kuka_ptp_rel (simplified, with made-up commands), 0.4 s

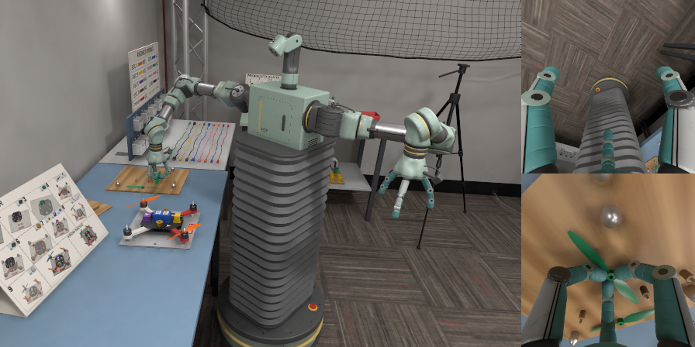R joints 43 92 -83 105 -117 60 112, 271 -547 8, 0 0 -100, 35 94 0, 10, tips 0 -11 133, 16 9 133, -9 5 133. L joints 93 110 -71 113 -138 143 -43, 204 578 304, 0 0 -100, 99 15 0, 142, tips 0 82 147, 71 -41 147, -71 -41 147. Torso joints 410. Base. Camera 1245 873 810, -71 -57 -41, -65 76 6

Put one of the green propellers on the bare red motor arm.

R: PTP_REL {A1 0.03, A2 0.04, A3 0.06, A4 -0.06, A5 0.09, A6 0.08, A7 -0.17}
R: GRIP(0.0)
R: SET_thumb({thumb_x 0.0, thumb_y -0.8, thumb_z -2.2})
R: SET_index({index_x -6.1, index_y -3.4, index_z -3.8})
R: SET_middle({middle_x 0.6, middle_y -0.2, middle_z -3.1})
